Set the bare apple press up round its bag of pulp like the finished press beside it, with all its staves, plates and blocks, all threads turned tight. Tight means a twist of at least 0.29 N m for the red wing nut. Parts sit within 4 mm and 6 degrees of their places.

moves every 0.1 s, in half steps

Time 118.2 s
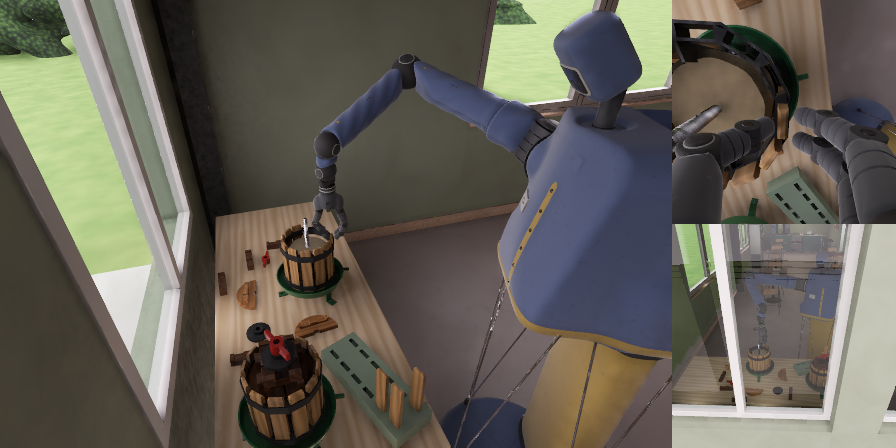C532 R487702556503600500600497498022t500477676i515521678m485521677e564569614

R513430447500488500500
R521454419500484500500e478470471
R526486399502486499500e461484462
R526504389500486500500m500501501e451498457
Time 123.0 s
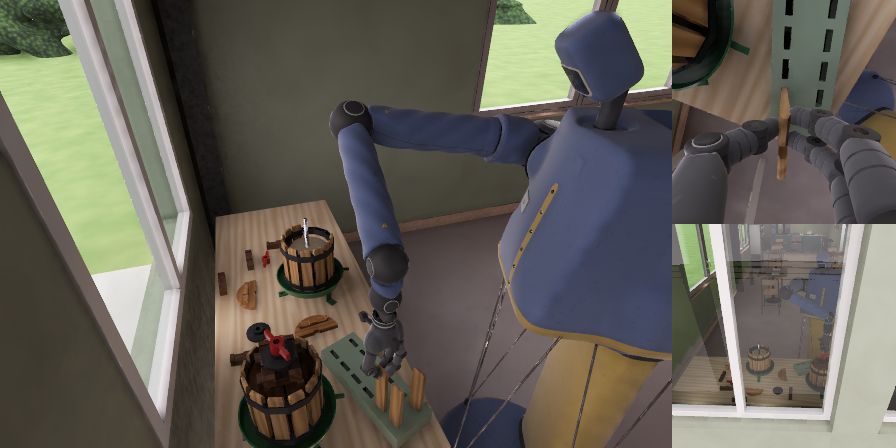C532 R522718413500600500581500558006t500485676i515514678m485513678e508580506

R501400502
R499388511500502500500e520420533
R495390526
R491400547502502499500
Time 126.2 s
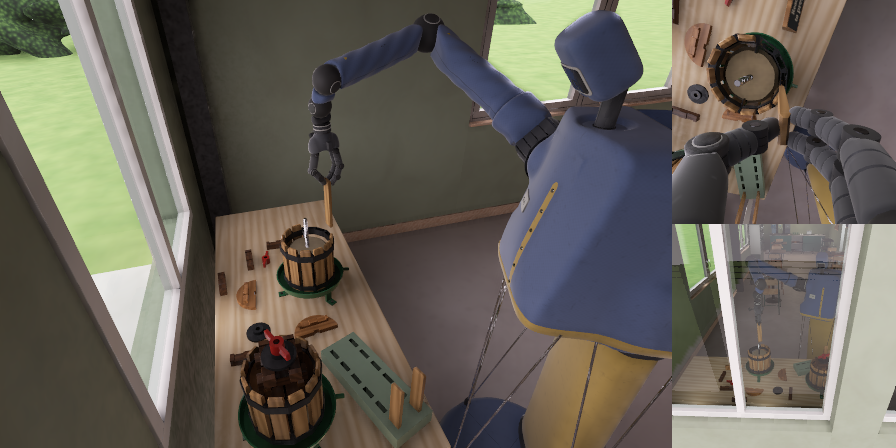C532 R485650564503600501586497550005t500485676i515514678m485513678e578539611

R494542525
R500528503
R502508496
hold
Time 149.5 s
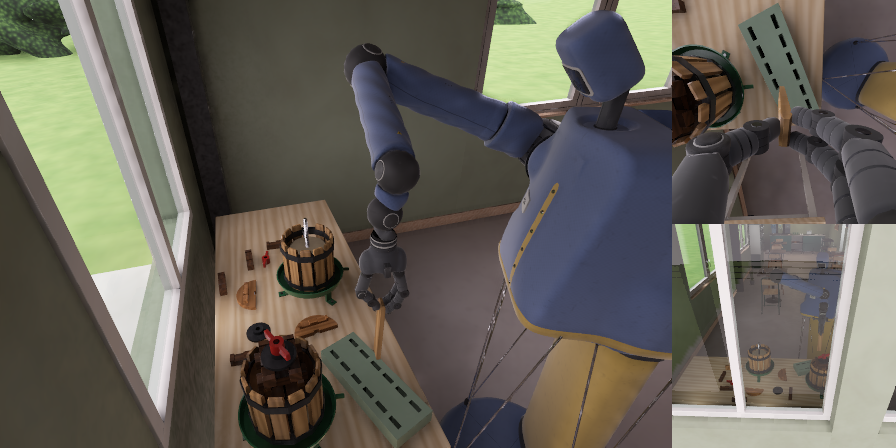C532 R520671429500600499599501511005t500487676i515515677m485514678e519550529

R462466602502530499500e530490608
R463468599502528499500e543468598
R466468600500528500500e555448589
R464466598500528500500e555458589
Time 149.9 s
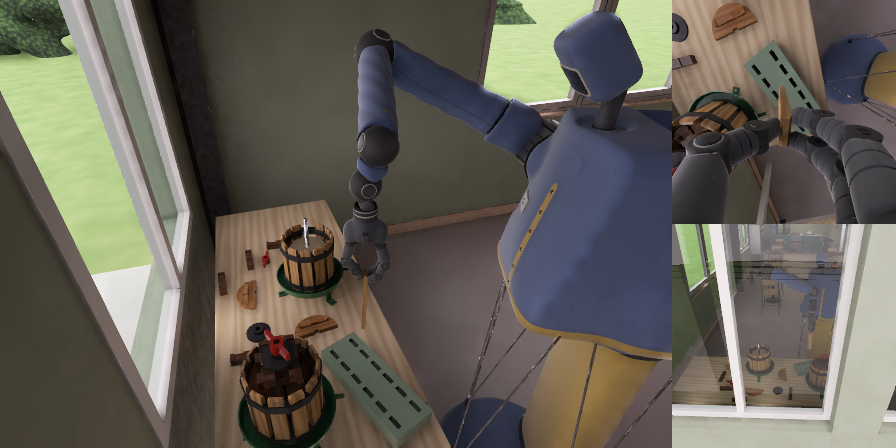C532 R512664451500600499599500490005t500487676i515515677m485514678e528543550

R464464601500528500500
R462466602502528499500
R461468603502528499500
R461468600502528499500e548496579
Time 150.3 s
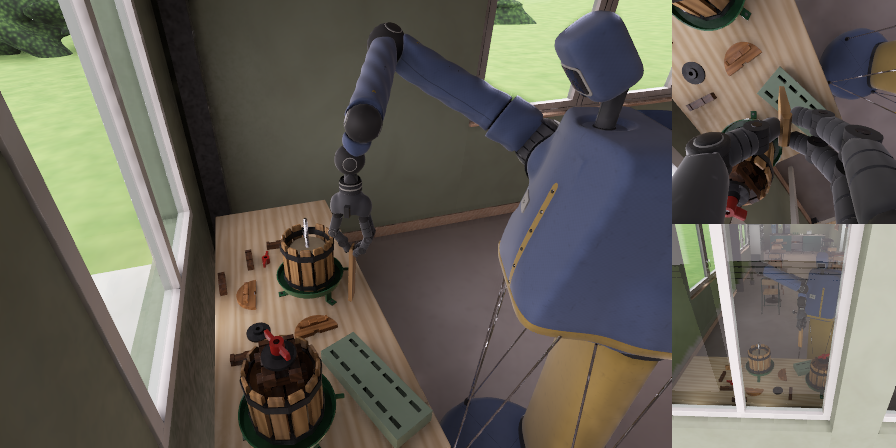C532 R503658472501600498595499470005t500487676i515515677m485514678e538541569

R463466599501528502500e558474566
R464464598501528502500e564458554
R466466600503528500500e559472553
R464466601502528499500e551492557
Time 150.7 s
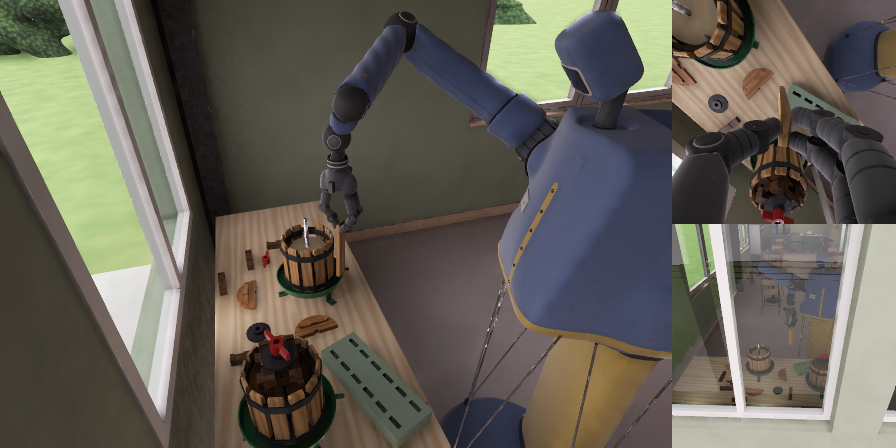C532 R496651494500600498587499451005t500487676i515515677m485514678e551535582

R462468602500528500500e547502555
R462466602500528500500
R464466601502528499500e545486536
R463466599503528500500e546470520
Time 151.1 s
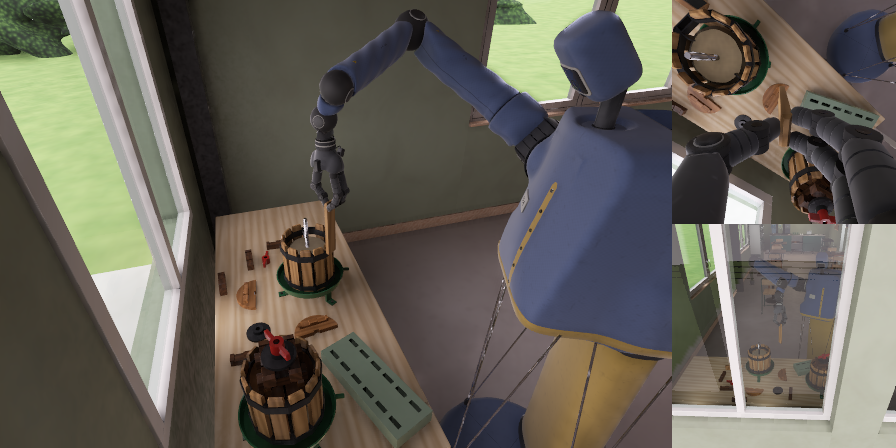C532 R487645516501600497576497435005t500487676i515515677m485514678e561534593

R463464599503528500500e541478521
R463464599503528500500e534496527
R464466601502528499500e525504526
R462468602500528500500e521504521
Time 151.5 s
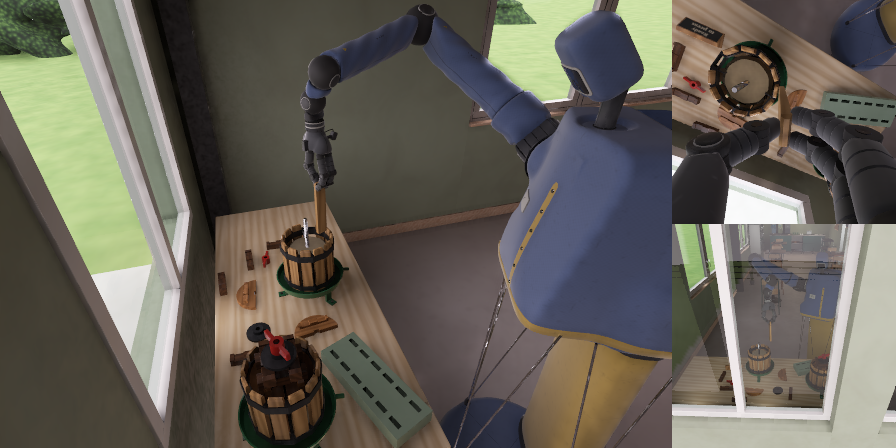C532 R479638537501600497561497421005t500487676i515515677m485514678e569531598

R462468602501528502500
R463466599503528500500
R463468599503530500500
R463482599502532499500e498510507
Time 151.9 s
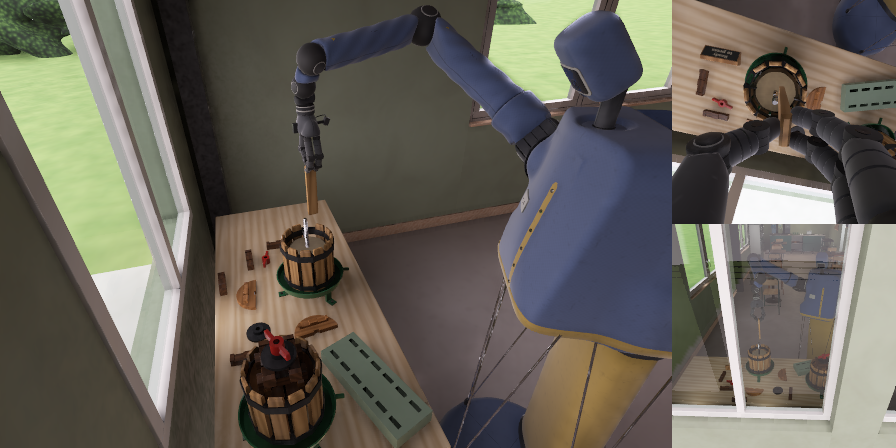C532 R471632559500600496543496410005t500487676i515515677m485514678e572532602

R464502598502536499500e492518506
R467526586503538500500e486532511
R474552571503538500500e481546517
R482576549503538500500e479554521
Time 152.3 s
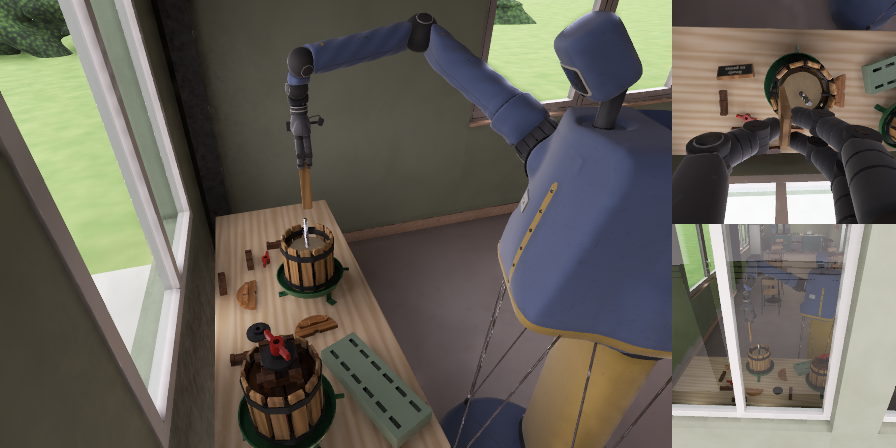C532 R464640577501600496517496402005t500487676i515515677m485514678e571537604

R489592531502536499500e479560521
R495584514503526500500t500525487m500477489e482554519
R501562502501516502500e488540514
R504528495e493524508
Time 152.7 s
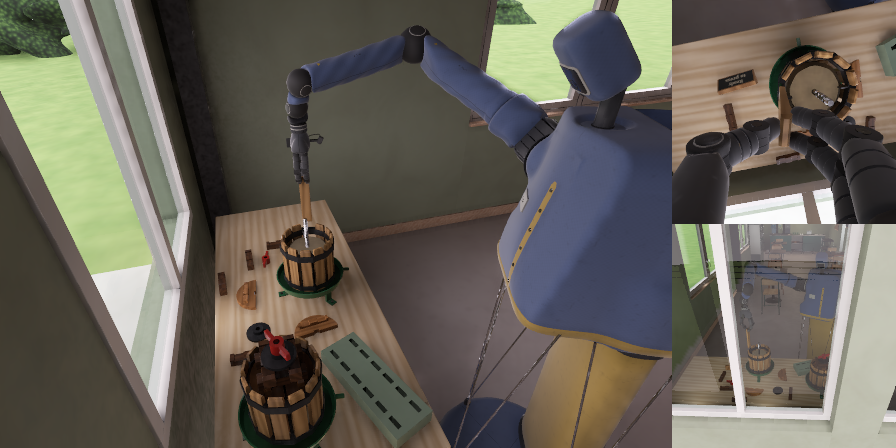C532 R463656580501600496500496400005t500487676i515515677m485514678e568547608

hold
hold
hold
R500498497
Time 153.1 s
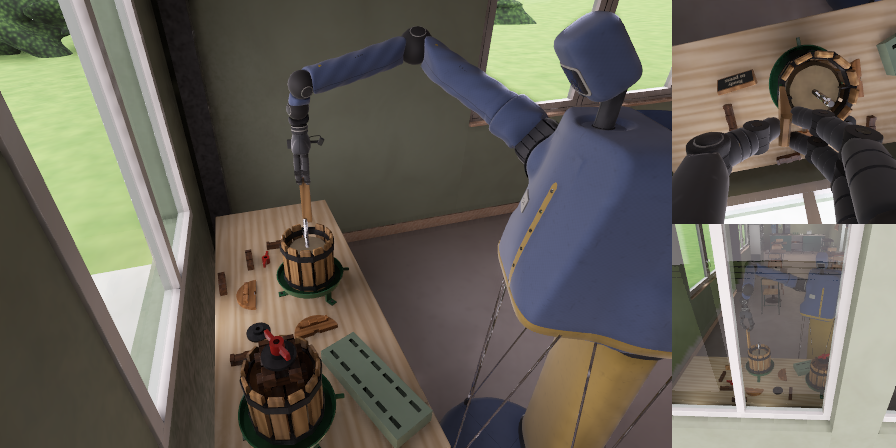C532 R463656580500600497500497400005t500487676i515515677m485514678e568548608

hold
hold
hold
R504496495
hold
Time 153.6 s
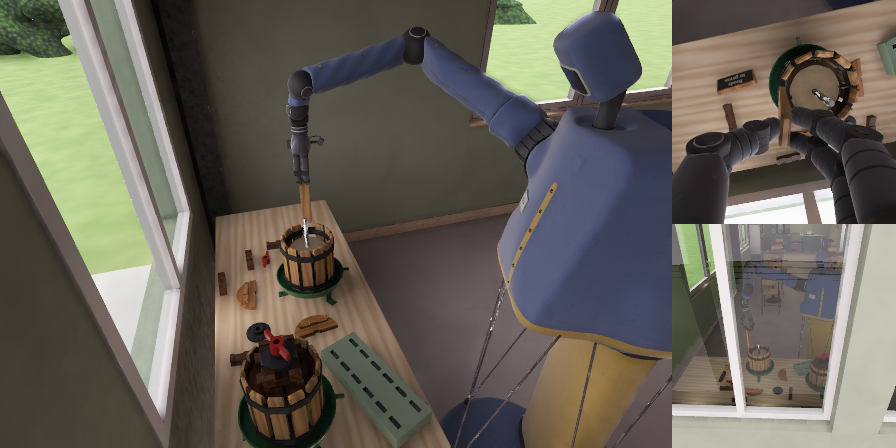C532 R463657580500600496500496400005t500487676i515515677m485514678e568548608

R502496496
hold
R503504498
R504516499
R504530499
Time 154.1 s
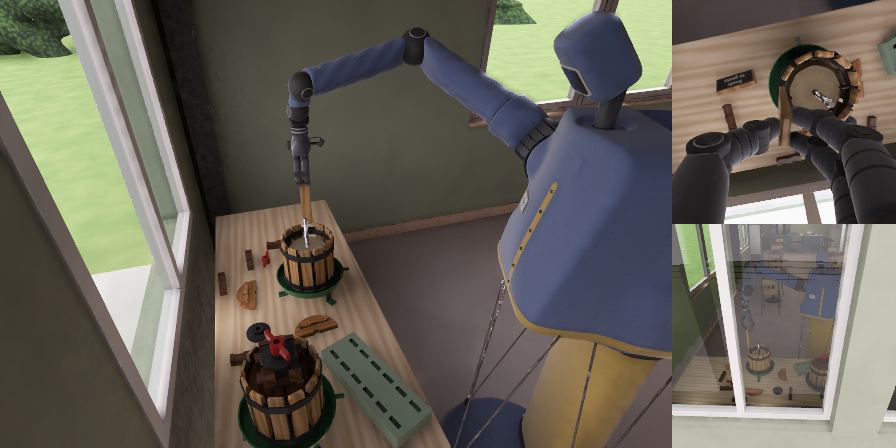C532 R463658580500600496500496400005t500487676i515515677m485514678e568549609

R503538498
R503532498
R502514496
hold
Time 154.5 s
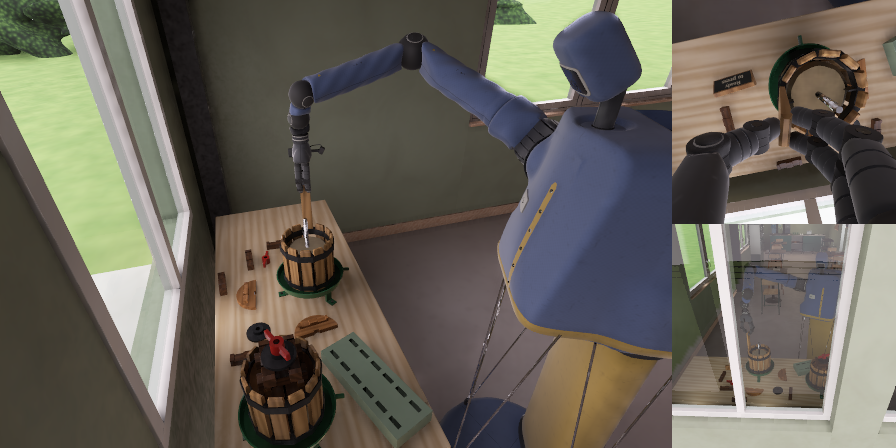C532 R463665580500600496500496400005t500487676i515515677m485514678e567552610

hold
hold
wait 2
R503496498
hold
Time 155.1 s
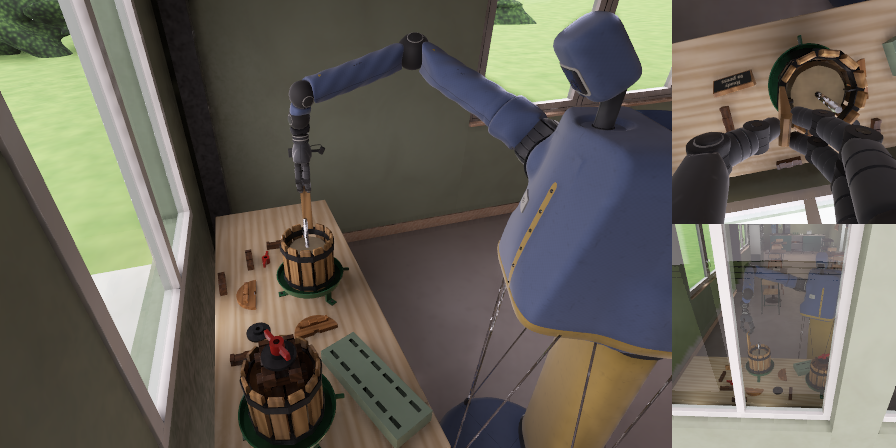C532 R463665580500600496500496400005t500487676i515515677m485514678e567552610

hold
hold
R504540499
R503582500498498501500e485544509
R503606500e480554510
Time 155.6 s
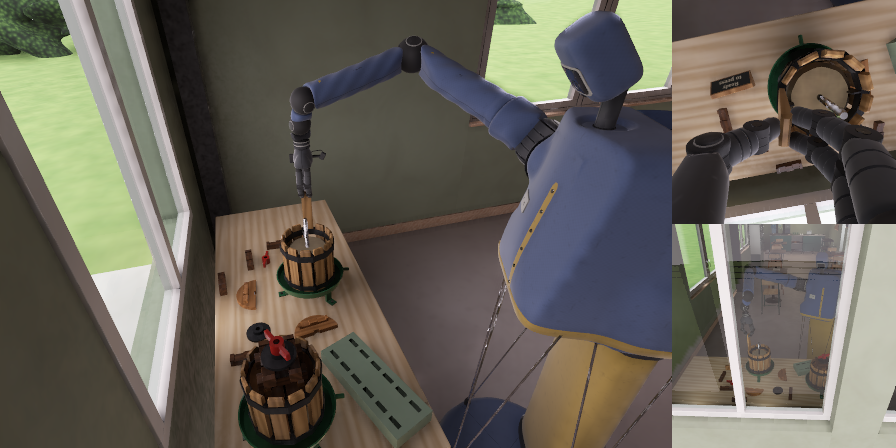C532 R464673580500600496501496400005t500487676i515515677m485514678e566556611

R502600499e481570515
R503600498e482586519
R504594499
R503578498i500478490
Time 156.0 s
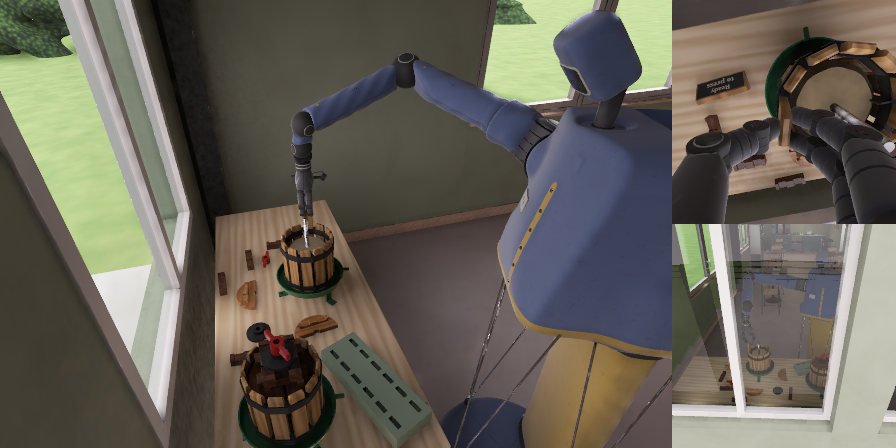C532 R463695580500600496501496400005t500487676i515515677m485514678e562570614

R505560496
R502548496e491546505
R503538498e492552506
R503524498e494544505
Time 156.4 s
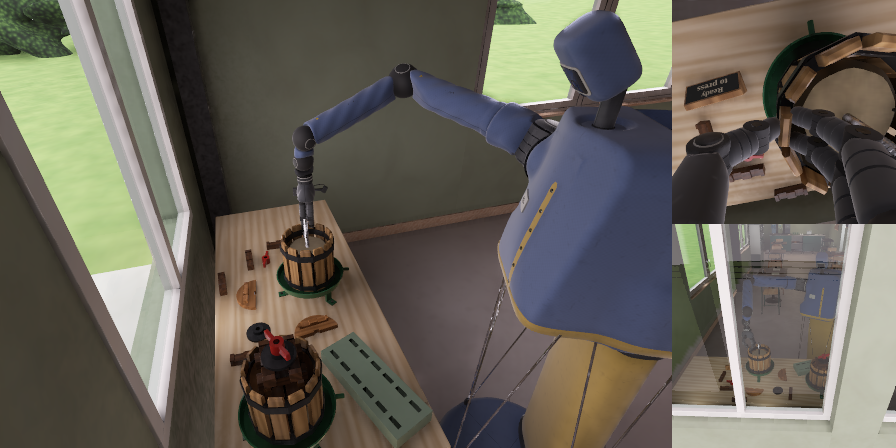C532 R464706580500600496501496400005t500487676i515515677m485514678e561579615

hold
hold
hold
R502496499t500519491i500484493m500482492
R502494499t500507498i500494498m500494498
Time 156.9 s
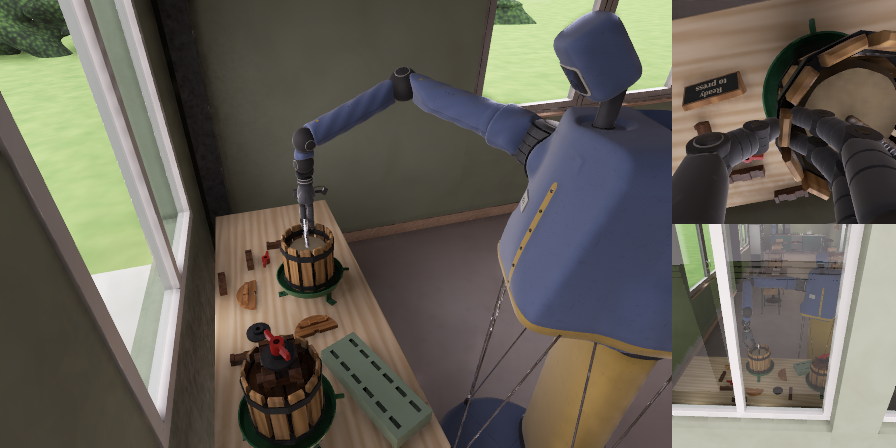C532 R464707580499600496501496400006t500486676i515515677m485514678e561581615

Rt500499500i500501500m500501500
Rt500498500i500502500m500502500
R503492498t500497500i500503500m500503500
R502486496t500496500i500504500m500503500
R500470497t500492500i500506500m500506500
